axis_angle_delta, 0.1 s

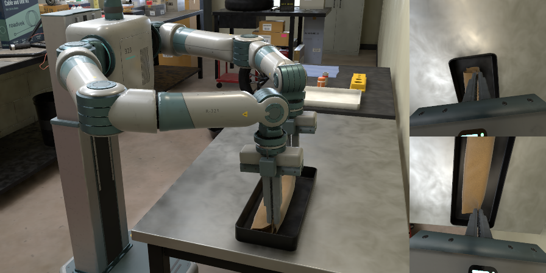R 704 -416 51, 7 0 -100, 100 3 7, 4. L 696 -169 51, 7 0 -100, 100 3 7, 5. Base. Camera 884 -1241 584, -36 86 -37, 93 38 -2

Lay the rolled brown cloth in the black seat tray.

right position: 0.0 0.0 0.1; rotation: 0.53 0.84 -0.12 0.1; gripper: 3.0
left position: 0.0 0.1 0.0; rotation: 0.66 0.75 0.06 0.1; gripper: 2.9
base: 0.0 0.0 0.0
